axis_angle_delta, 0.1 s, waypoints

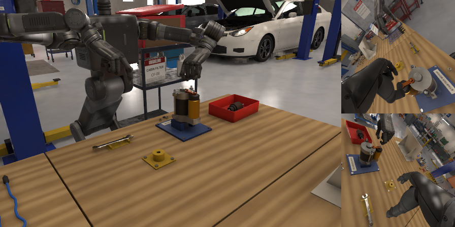R 403 -246 1082, 0 0 -100, 86 50 0, 92, tips 15 -7 124, 24 100 125, 6 100 125, -10 40 66, -22 39 59. L 511 40 1031, 0 -5 -100, 9 99 -5, 12, tips 18 -28 106, 17 -66 108, 6 -44 73, -10 -41 62, -22 -40 56. Base. Camera 1147 -740 1312, -64 66 -39, 72 69 -2

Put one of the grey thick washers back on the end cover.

right position: 0.0 -0.1 0.1; rotation: -0.39 -0.04 0.92 0.8; thumb: 0.0 0.0 0.0; index: 0.0 0.0 0.0; middle: 0.1 0.0 0.0; ring: 0.0 0.0 0.0; little: 0.0 0.0 0.0
left position: 0.0 0.0 0.9; rotation: -0.13 0.03 -0.99 0.5; gripper: 1.2; thumb: 0.0 0.0 0.0; index: 0.0 0.1 0.0; middle: 0.0 0.0 0.0; ring: 0.0 0.0 0.2; little: 0.0 0.0 0.1
base: 0.1 0.0 0.0
